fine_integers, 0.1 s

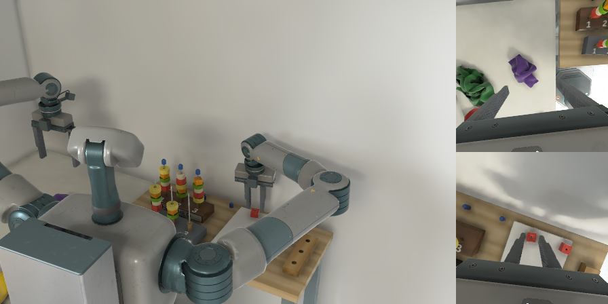R 695 -116 57, 17 2 -98, 13 -99 0, 37. L 446 495 229, 0 0 -100, 0 -100 0, 128. Base. Camera -693 -616 1090, 80 35 -49, 40 -91 1
69471,-11631,5703,-31104,-1987,-2759,3672,44619,49486,22912,31397,11,-23,12800,0,0,0

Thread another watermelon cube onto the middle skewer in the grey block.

69476,-11554,3559,-31105,-1986,-2753,3672,44627,49502,22899,31401,11,-46,12800,1,13,5
